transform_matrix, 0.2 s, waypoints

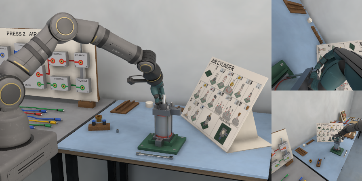R 526 -337 947, 0 -17 -98, 100 5 0, 1, tips 16 28 90, 15 47 92, 6 37 61. Base. Camera -850 -769 1414, 90 35 -27, 35 -94 -2
matrix: -0.055 0.998 0.005 0.526 0.983 0.055 -0.174 -0.337 -0.174 -0.005 -0.985 0.947; gripper: 0.001; thumb: 0.016 0.028 0.090; index: 0.015 0.047 0.092; middle: 0.006 0.037 0.061
base: 0.000 0.000 0.000

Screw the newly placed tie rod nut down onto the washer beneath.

matrix: 0.280 0.958 -0.057 0.527 0.945 -0.285 -0.161 -0.338 -0.170 -0.009 -0.985 0.952; gripper: 0.000; thumb: 0.018 0.053 0.072; index: 0.021 0.025 0.072; middle: 0.006 0.037 0.059
